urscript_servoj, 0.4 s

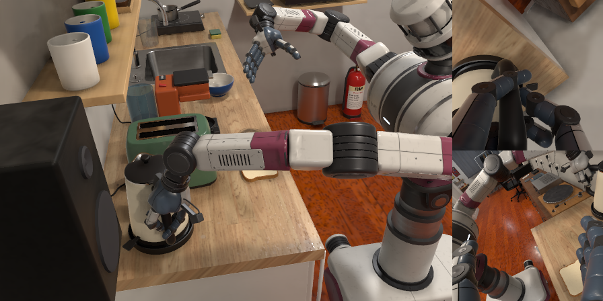R joints 157 83 47 110 -15 -67 50, 432 -251 344, 9 94 -31, 91 -21 -37, 126, tips 0 -75 145, 23 74 147, 0 74 147, -23 74 147. L joints 115 6 46 39 132 60 60, 796 134 135, 37 -10 -92, 75 62 24, 15, tips 0 -5 139, 23 -5 147, 0 -39 149, -23 19 102. Torso joints 206. Camera 687 822 802, -8 -82 -57, -99 14 -7
servoj([2.7466, 1.4443, 0.8285, 1.9190, -0.2705, -1.1623, 0.8661]) # right
rq_move(0) # right
set_thumb([0.000, -0.075, 0.145]) # right
set_index([0.023, 0.074, 0.147]) # right
set_middle([0.000, 0.074, 0.147]) # right
set_ring([-0.023, 0.074, 0.147]) # right
servoj([2.0073, 0.1018, 0.8011, 0.6771, 2.2987, 1.0441, 1.0510]) # left
rq_move(224) # left
set_thumb([0.000, -0.005, 0.139]) # left
set_index([0.023, -0.005, 0.147]) # left
set_middle([0.000, -0.039, 0.149]) # left
set_ring([-0.023, 0.019, 0.102]) # left
set_torso([0.206])

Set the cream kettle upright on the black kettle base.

servoj([2.7466, 1.4457, 0.8280, 1.9209, -0.2715, -1.1617, 0.8663]) # right
servoj([2.0034, 0.1098, 0.8030, 0.6922, 2.2988, 1.0331, 1.0555]) # left
rq_move(253) # left
set_thumb([0.000, -0.022, 0.127]) # left
set_index([0.023, -0.006, 0.148]) # left
set_middle([0.000, -0.027, 0.148]) # left
set_ring([-0.023, 0.022, 0.094]) # left
